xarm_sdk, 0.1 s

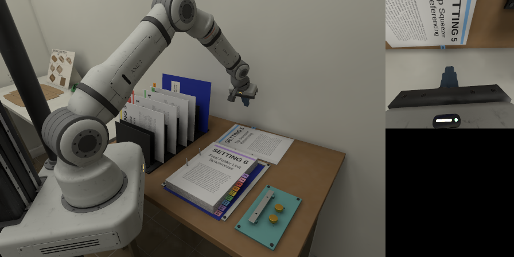R 626 477 142, 32 40 -86, -76 65 2, 0. Base. Camera 280 -510 609, 8 87 -49, 99 -14 -8
arm.set_servo_cartesian([626.2, 476.9, 142.2, 178.7, 30.6, -131.4])
arm.set_gripper_position(0)
base.move(0.0, 0.0, 0.0)

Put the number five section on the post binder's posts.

arm.set_servo_cartesian([613.4, 497.7, 117.0, 175.0, 29.1, -134.3])
base.move(0.3, 0.0, 0.0)
